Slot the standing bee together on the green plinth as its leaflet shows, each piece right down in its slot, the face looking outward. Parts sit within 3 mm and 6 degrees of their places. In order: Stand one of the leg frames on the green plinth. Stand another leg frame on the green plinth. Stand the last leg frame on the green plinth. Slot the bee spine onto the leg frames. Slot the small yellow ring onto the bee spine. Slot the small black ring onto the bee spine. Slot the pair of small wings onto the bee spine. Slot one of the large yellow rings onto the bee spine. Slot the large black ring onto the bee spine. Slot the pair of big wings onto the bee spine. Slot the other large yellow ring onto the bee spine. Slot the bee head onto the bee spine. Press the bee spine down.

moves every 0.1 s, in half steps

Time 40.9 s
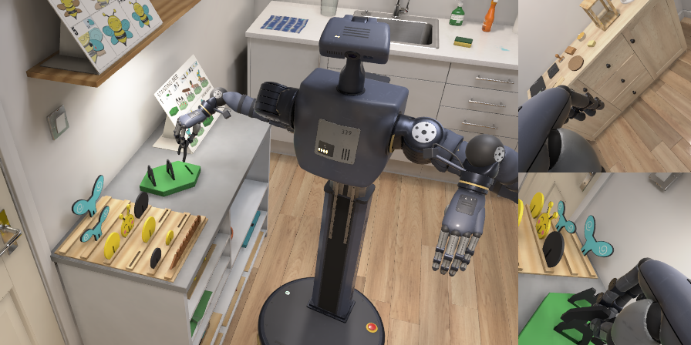C537 R435768648471594483423466446002t515537624i522554626m504554625r487551622l473551609e540740645 L604696441500600500546500589096t515512623i521394624m504394625r487393622l472396602e679694481

R514546552502488504500e486508498
R506558525
R502562507
R501558501
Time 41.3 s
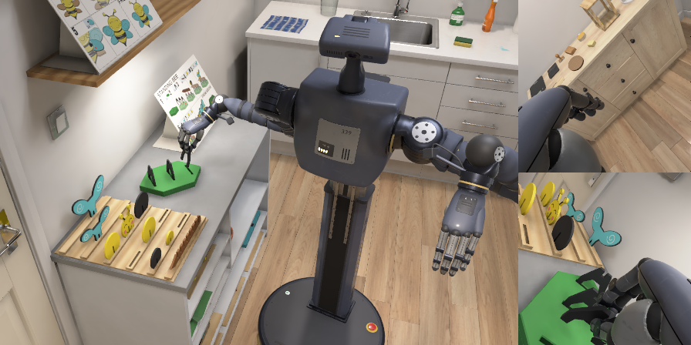C537 R436778653470594482425465443002t515537624i522555626m504553625r487551622l473551609e537743643 L604696441500600500546500589096t515512623i521394624m504394625r487393622l472396602e679693482

R507550504
R513540507
R510522504t498511497m500499500r501497499
hold
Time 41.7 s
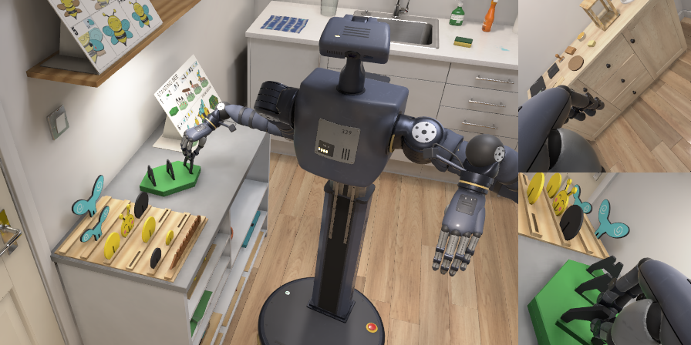C537 R438787654470594482425465443002t515537624i522554626m504554625r487551622l473551609e537746641 L604696441500600500546500589096t515512623i521394624m504394625r487393622l472396602e679693482

R500500500
hold
R499500501500498500500
R502502504
R506504508499496499500
